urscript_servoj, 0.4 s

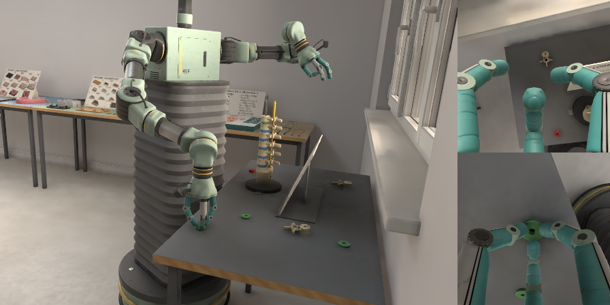R joints 56 34 -77 62 92 -85 -97, 554 -296 21, 0 0 -100, -87 49 0, 19, tips 0 -18 146, 15 9 146, -15 8 146. L joints 92 74 -70 134 114 -129 -123, 446 410 437, 52 29 -80, 69 -69 20, 48, tips 0 32 139, 38 -22 147, 18 11 95. Torso joints 446. Base. Camera 1397 -965 523, -71 65 -25, 66 75 5
servoj([0.9758, 0.5883, -1.3355, 1.0788, 1.6093, -1.4811, -1.7004]) # right
rq_move(222) # right
set_thumb([0.000, -0.018, 0.146]) # right
set_index([0.015, 0.009, 0.146]) # right
set_middle([-0.015, 0.008, 0.146]) # right
servoj([1.6012, 1.2934, -1.2142, 2.3311, 1.9961, -2.2532, -2.1465]) # left
rq_move(169) # left
set_thumb([0.000, 0.032, 0.139]) # left
set_index([0.038, -0.022, 0.147]) # left
set_middle([0.018, 0.011, 0.095]) # left
set_torso([0.446])
set_base([0.000, 0.000, 0.0000])

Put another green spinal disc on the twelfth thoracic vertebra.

servoj([0.9953, 0.6107, -1.3383, 1.1309, 1.6302, -1.5177, -1.6597]) # right
rq_move(249) # right
set_thumb([0.000, -0.013, 0.144]) # right
set_index([0.008, 0.005, 0.143]) # right
set_middle([-0.007, 0.004, 0.143]) # right
set_index([0.038, -0.021, 0.147]) # left
set_middle([0.017, 0.011, 0.095]) # left
set_base([0.000, 0.000, 0.0003])
